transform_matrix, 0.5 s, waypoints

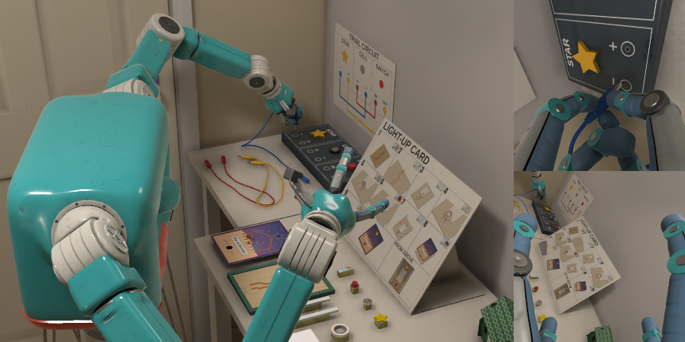R 438 -194 432, 32 94 -11, 94 -33 -12, 126, tips 0 -73 123, 72 0 123, 0 72 123, -72 0 123. L 420 770 105, 49 37 -79, -28 -79 -55, 0, tips 0 18 123, 12 0 124, 0 17 79, -8 0 123. Base. Camera 290 -1390 1159, 1 87 -50, 100 -2 -2
right matrix: 0.149 0.936 0.320 0.438 0.068 -0.332 0.941 -0.194 0.986 -0.119 -0.113 0.432; gripper: 0.126; thumb: 0.000 -0.073 0.123; index: 0.072 0.000 0.123; middle: 0.000 0.072 0.123; ring: -0.072 0.000 0.123
left matrix: 0.825 -0.282 0.490 0.420 -0.491 -0.787 0.374 0.770 0.280 -0.549 -0.787 0.105; gripper: 0.000; thumb: 0.000 0.018 0.123; index: 0.012 0.000 0.124; middle: 0.000 0.017 0.079; ring: -0.008 0.000 0.123
base: 0.000 0.000 0.000

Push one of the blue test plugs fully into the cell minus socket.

right matrix: 0.149 0.936 0.320 0.438 0.068 -0.333 0.941 -0.194 0.986 -0.118 -0.113 0.432
left matrix: 0.754 -0.274 0.597 0.422 -0.619 -0.601 0.506 0.789 0.220 -0.751 -0.623 0.081; index: -0.001 0.000 0.119; ring: 0.004 0.000 0.116
